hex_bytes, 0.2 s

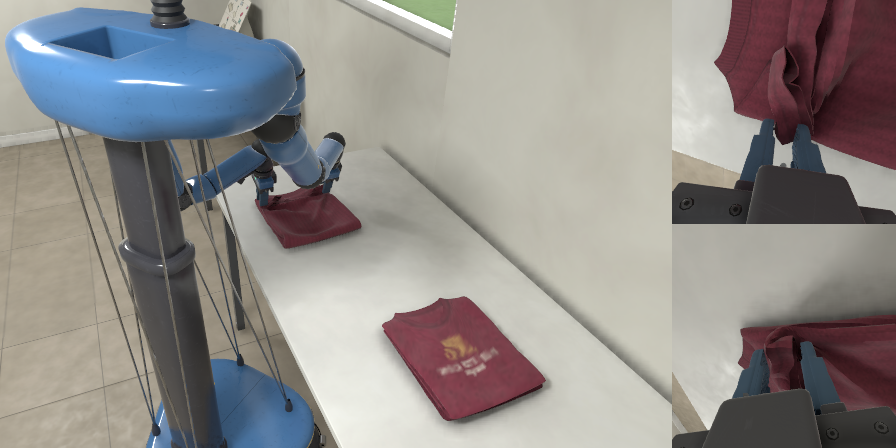R -28 996 1708, -15 93 34, 38 37 -85, 34. L -244 997 1606, -9 97 21, 40 23 -89, 21. Base. Camera 1050, 1 56 83, 100 -2 0

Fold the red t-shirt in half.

7EF7DC7D98008008006797FE7DB8037957FD800670800800800
